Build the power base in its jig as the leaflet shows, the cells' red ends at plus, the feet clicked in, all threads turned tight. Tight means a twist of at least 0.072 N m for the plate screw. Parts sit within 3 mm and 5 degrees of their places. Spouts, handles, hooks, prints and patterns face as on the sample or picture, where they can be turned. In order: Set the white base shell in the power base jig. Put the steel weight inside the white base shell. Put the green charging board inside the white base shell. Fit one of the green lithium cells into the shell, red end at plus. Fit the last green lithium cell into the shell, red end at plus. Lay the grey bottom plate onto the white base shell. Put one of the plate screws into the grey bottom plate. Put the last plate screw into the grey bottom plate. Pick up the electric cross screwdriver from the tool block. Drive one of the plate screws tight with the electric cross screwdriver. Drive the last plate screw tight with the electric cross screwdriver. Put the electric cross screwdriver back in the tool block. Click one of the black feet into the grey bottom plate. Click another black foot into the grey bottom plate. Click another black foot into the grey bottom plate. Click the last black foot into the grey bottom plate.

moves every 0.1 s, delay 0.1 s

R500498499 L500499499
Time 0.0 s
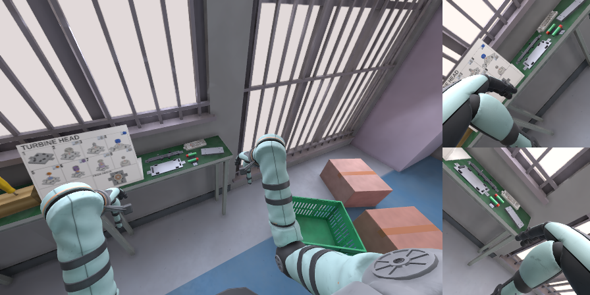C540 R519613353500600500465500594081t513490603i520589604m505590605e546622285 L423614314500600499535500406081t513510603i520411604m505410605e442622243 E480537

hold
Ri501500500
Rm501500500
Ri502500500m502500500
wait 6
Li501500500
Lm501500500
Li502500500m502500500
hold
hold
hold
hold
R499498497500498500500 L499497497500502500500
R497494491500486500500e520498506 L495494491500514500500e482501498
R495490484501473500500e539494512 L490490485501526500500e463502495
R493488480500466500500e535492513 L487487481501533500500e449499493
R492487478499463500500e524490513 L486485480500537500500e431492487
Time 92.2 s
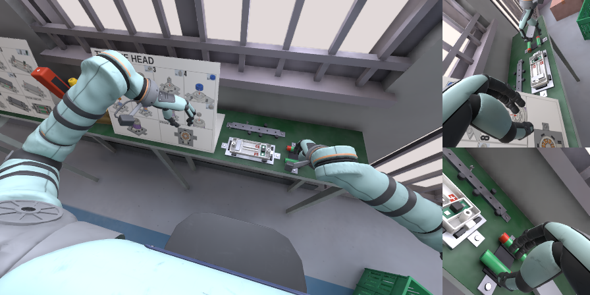C561 R555622308500600501523499597032t513517604i520562606m505562605e610591242 L464594324501600500404501472023t513478604i520443605m506443605e385581285 E514552

hold
R501498499
hold
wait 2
R500505500 L500499499
R500512500
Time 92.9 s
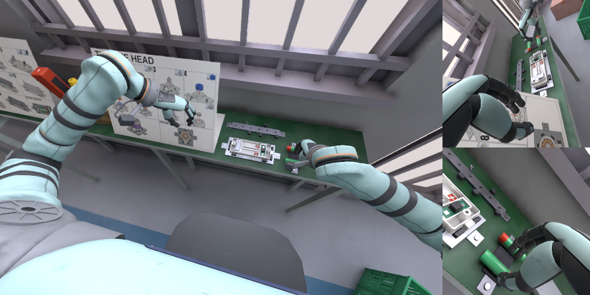C561 R555623308500600501523499597032t513517604i520562606m505562605e610591242 L464594324501600500404501472023t513478604i520443605m506443605e385581285 E514552

R500514500499501500500
R500512499
R500506499500500500500
R500501499
hold
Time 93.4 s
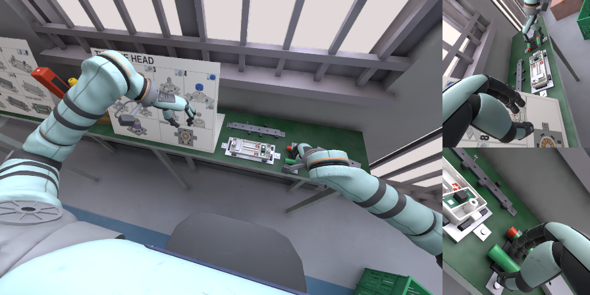C561 R555629308500600500524500597032t513517604i520562606m505562605e609593240 L464594324501600500404501472023t513478604i520443605m506443605e385581285 E514552

hold
Rt500503500i500496500m500497500
Rt500505500i500493500m500495500
Rm500495500
Rt500504500i500493499m500495500
Rt500504500i500493499m500495500
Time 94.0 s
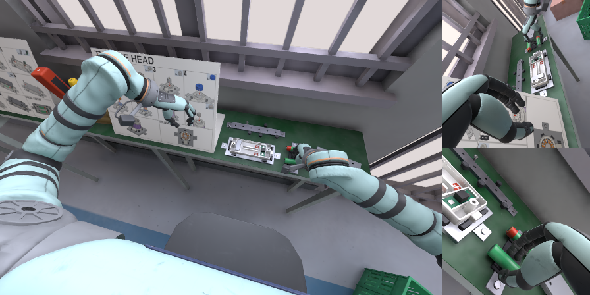C561 R555629308500600500524500597021t513522604i520554606m505557605e609593240 L464594324501600500404501472023t513478604i520443605m506443605e385581285 E514552

Rt500504500i500494500m500495500
Rt500504500i500499500m500495500
Rt500504500i500501500m500495500
Rt499500500i500499500m500499500
Rt500504499i499495499m500498499
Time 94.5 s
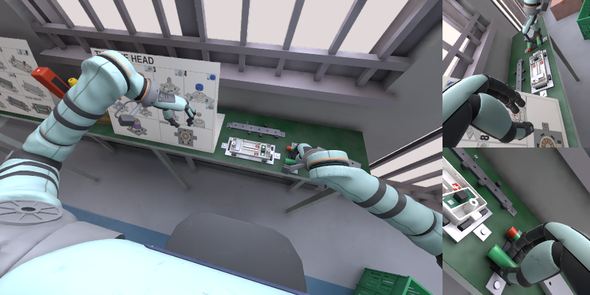C561 R555629308500600500524500597015t513525605i520552606m505552606e609593240 L464594324501600500404501472023t513478604i520443605m506443605e385581285 E514552

Rt500507498i499493498m500497498
hold
Rt500507498m500496498
hold
hold
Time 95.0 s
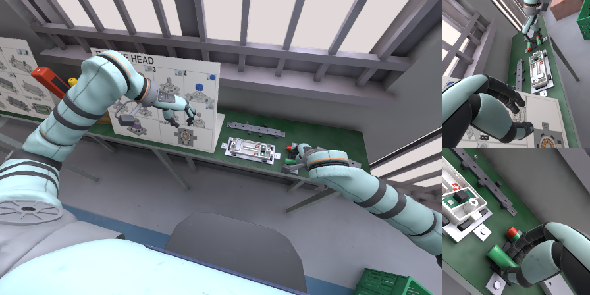C561 R555629308500600500524500597013t513525604i520551605m505551605e609593240 L464594324501600500404501472023t513478604i520443605m506443605e385581284 E514552

R500489499
R498479499501500500500
R491472504502500499500
R481471509503500499500e487499526
R467480515504500499500e474505534 L500499499
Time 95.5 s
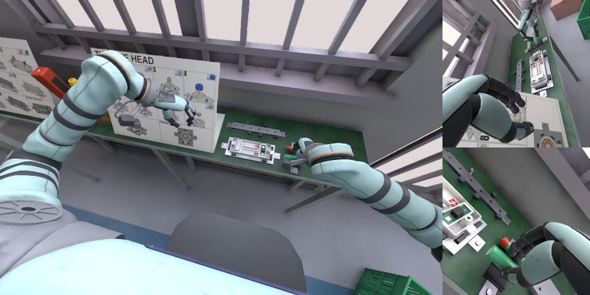C561 R551618310501600502524497597013t512525604i520550605m505551605e607592247 L464594324501600500404501472023t513478604i520443605m506443605e385581285 E514552

R455492520504500499500e461512536
R451497522503500499500t502508498i499495499e456512535
R451499522503500499500e457507532
R456502519504500500500e462503525
R465506515504500500500e471500518
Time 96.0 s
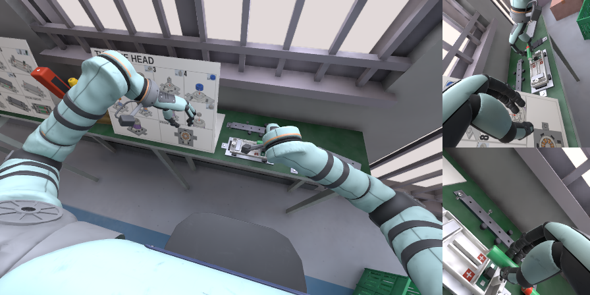C561 R526617322503600508524491597013t513525604i520550606m505551605e584597264 L465594323501600500404501472023t513478604i520443605m506443605e386581284 E514552

R479511509503499500500
R491513503502499500500
R497508500502500500500
hold
R501499499
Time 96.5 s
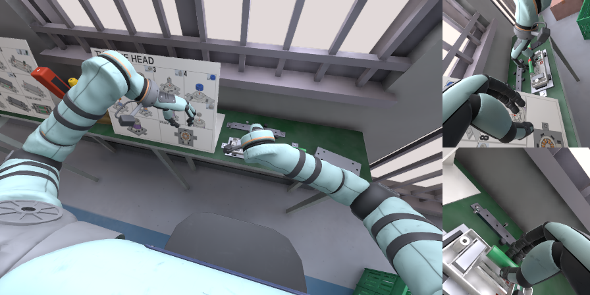C561 R519622325503599512524488596013t513525604i520550606m505551605e579597266 L465594323501600500404501472023t513478604i520443605m506443605e386581284 E514552

hold
hold
hold
R500501500
R500503501
R500505501
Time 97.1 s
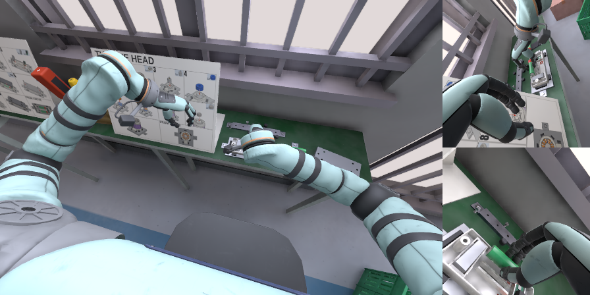C561 R519624325503599512524488596013t513525604i520550606m505551605e580597267 L465594323501600500404501472023t513478604i520443605m506443605e386581284 E514552

R501505500
hold
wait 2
Rt501504499i500498499m500499499
Rt500501500i500499500m500499500
Rt500499500i500501500m500501500
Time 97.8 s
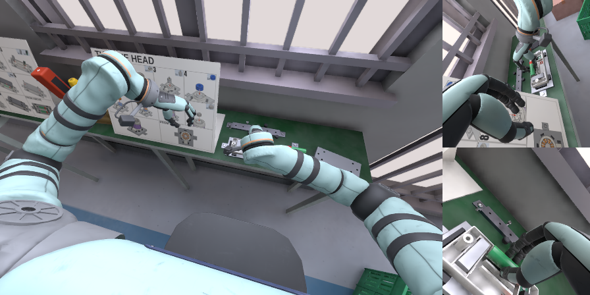C561 R519625326503599512524488596014t513525605i521550606m506551605e580597266 L465594323501600500404501472023t513478604i520443605m506443605e386581284 E514552

Rt500498500i500502500m500502500
Rt500498500i500503500m500503500
Rt500497500i500503500m500503500
Rt500497500i500506500m500505500
Rt500499500
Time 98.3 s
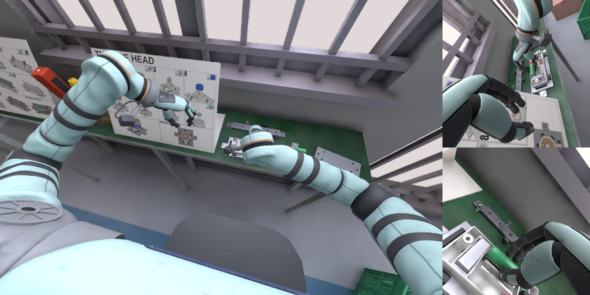C561 R519625326503599512524488596020t513522605i521554606m506554605e580597266 L465594323501600500404501472023t513478604i520443605m506443605e386581284 E514552

hold
hold
hold
hold
R501493499493500502500t500507500i499493500m500495501
R501488500488500504500
